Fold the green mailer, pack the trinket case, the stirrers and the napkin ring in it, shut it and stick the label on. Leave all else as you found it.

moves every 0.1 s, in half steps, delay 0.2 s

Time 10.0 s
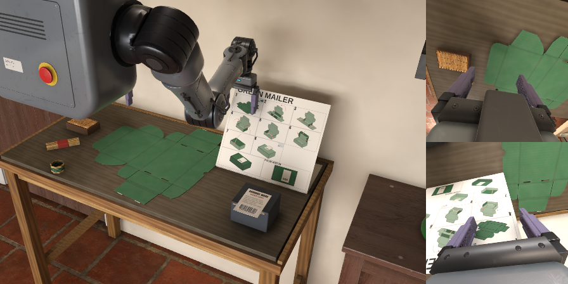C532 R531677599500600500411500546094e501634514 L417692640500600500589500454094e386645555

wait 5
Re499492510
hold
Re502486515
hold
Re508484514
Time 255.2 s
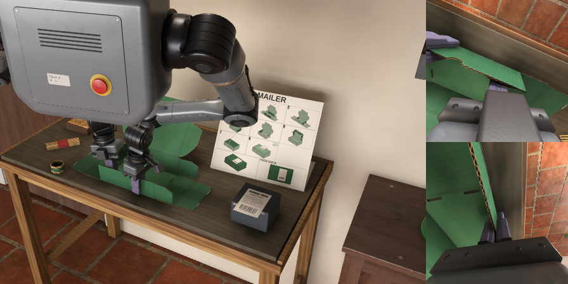C532 R447725543491599507454502411007e526641531 L425724561516599493406517528000e344628565

L487500526
L475498542
L463498551
L449496552
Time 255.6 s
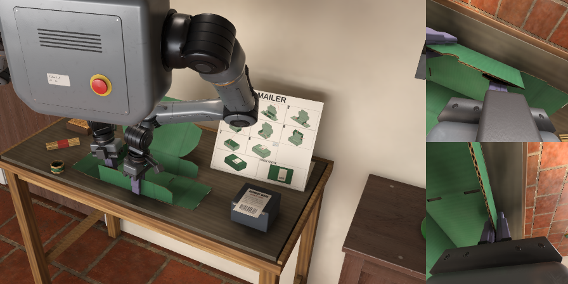C532 R447725543491599507454502411007e526641531 L424724564516598492406517528000e344627566

L443494546
L451494535
L466494522
L484496509
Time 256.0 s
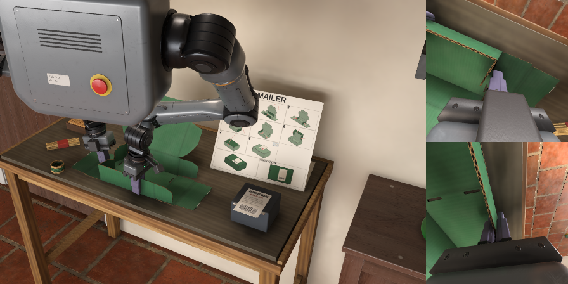C532 R447725543491599507454502411007e526641531 L414723575516598492406517528000e338622566

L494500501
hold
hold
hold
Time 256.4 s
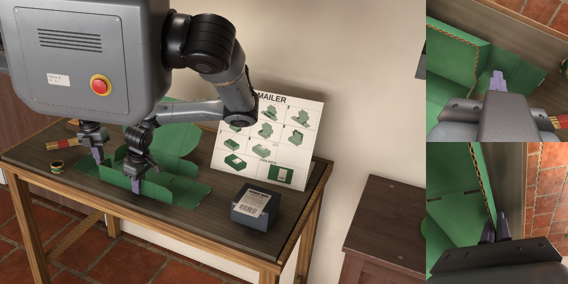C532 R447725543491599507454502411007e526641531 L410722578516598492406517528000e335620565

hold
hold
L500500500
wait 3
L498494501498490501540
L498484504498480504540
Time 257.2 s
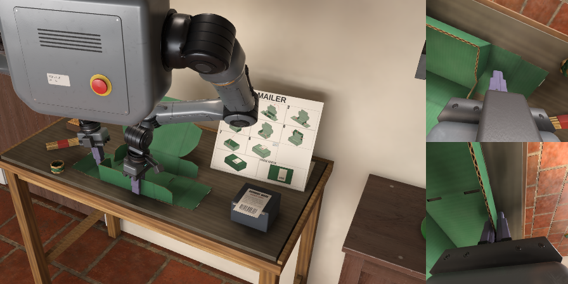C532 R447725543491599507454502411007e526641531 L410722578516598492406517528000e335620565

L497472506496464505540
L499460510494448506540
L500456512493438508540e504488511
L505456513494436510540
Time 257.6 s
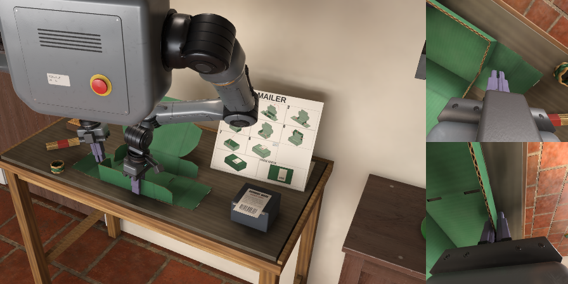C532 R447725543491599507454502411007e526641531 L410718579515599493401515507012e335619565

L512462514495434512540
L517468513496434514540
L523472512498434513532e539490535
L528476512500434512500e546472548
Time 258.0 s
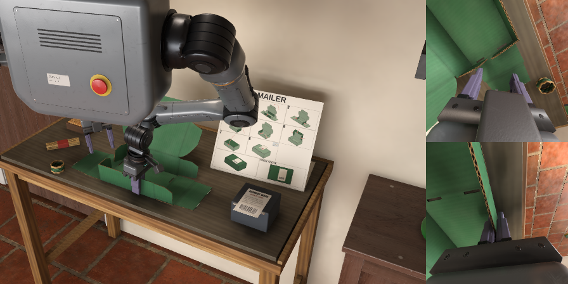C532 R447725543491599507454502411007e526641531 L412709582510599495409507459069e336618568

L534484508501436511500e557468551
L539494501501440511500e562472548
L533512497501454506500e554484534
L522526494502470503500e540496518
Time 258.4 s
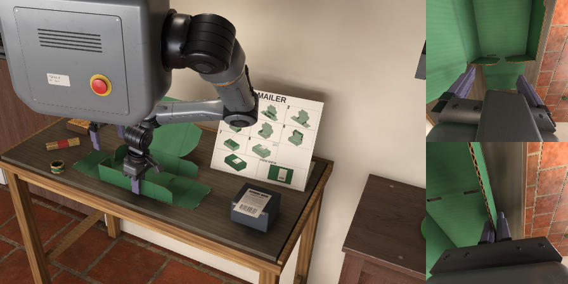C532 R447725543491599507454502411007e526641531 L419704584503600499439501421094e346613577

L506528487501486502500e519506505
L496526484e502510496
L486520480
L487510477500500500500
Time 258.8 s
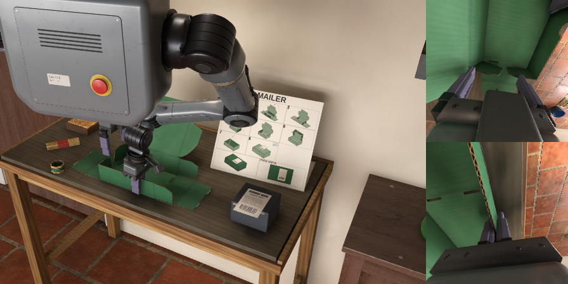C532 R447725543491599507454502411007e526641531 L423709582500600500455500411094e355612582

L488508479
L490510483
L494514490
L497516495
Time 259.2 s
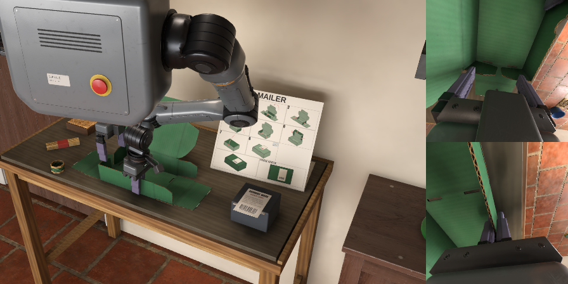C532 R447725543491599507454502411007e526641531 L421711578500600501455501411094e353613580

L497518495
L497520495
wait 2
R498500497500500500500
hold
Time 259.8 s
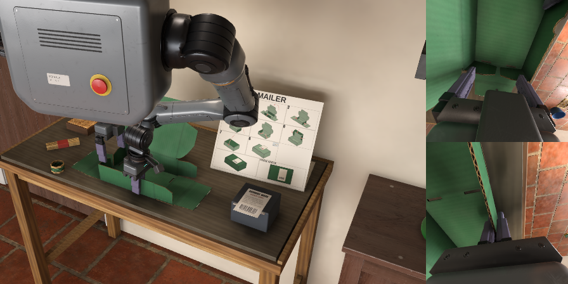C532 R447725543491599506454502411007e526641531 L421712578500600501455501411093e353614580

hold
hold
R501500497
hold
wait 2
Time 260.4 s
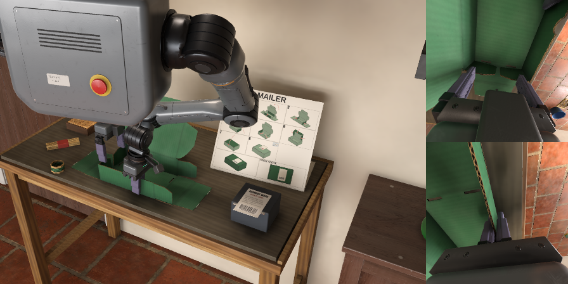C532 R447725543491599507454502411007e526641530 L421712578501600501455501411093e353614580

R501500497500500500510
R501500497500500500509
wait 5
R502504499
R502500499
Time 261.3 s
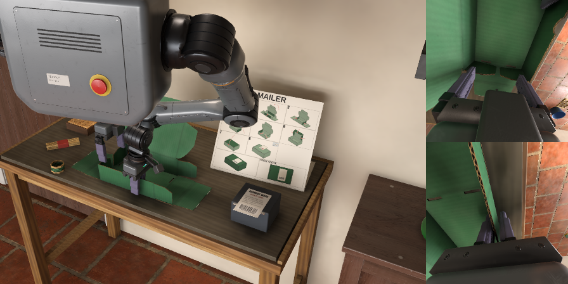C532 R447725543491599507454502411016e526641530 L421712578501600501455501411093e353614580

R503480498
R504458500498498501500
R503440501e499468538 L497520495
R505432497502496499500e499446558
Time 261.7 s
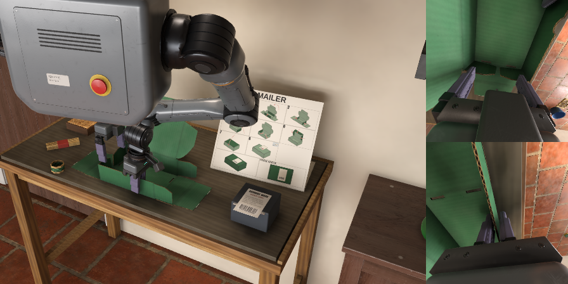C532 R447722544491599507454502411016e527641531 L421712578501600501455501411093e353614580

R522438494505486497500e516436556
R546452488508474498500e540444530
R572472484512460498500e572460498
R588490484519448496500e596468471
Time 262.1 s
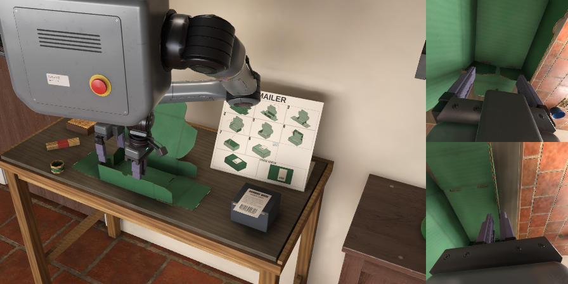C532 R450709543491599509462505408016e528631540 L421712578501600501455501411093e353614580

R592504487520444495500e607468453
R586510490520446495500e609464438
R577516493521450497500e602462428
R571520496521454497500e592458427
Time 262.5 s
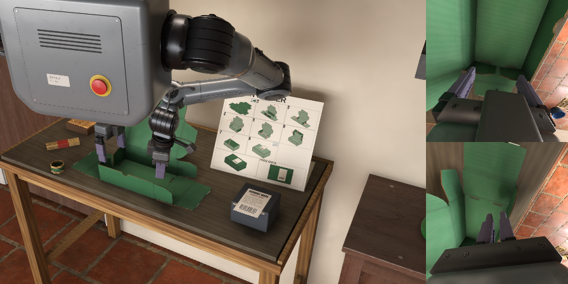C532 R469707541488598518499518402016e548623536 L421712578501600501455501411093e353614580

R567522501523454496500
R567522505525454495500
R568524510527454494500
R565526525529452495500e543480427
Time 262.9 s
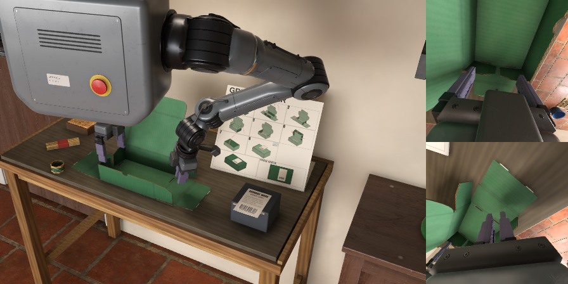C532 R484711541483594529534533412016e568614520 L421712578500600501455501411093e353614580

R564528544533450497500e533496421
R559530554535450496500e521504435
R549526557535454496500e508512454
R536520546529466498500e502510476
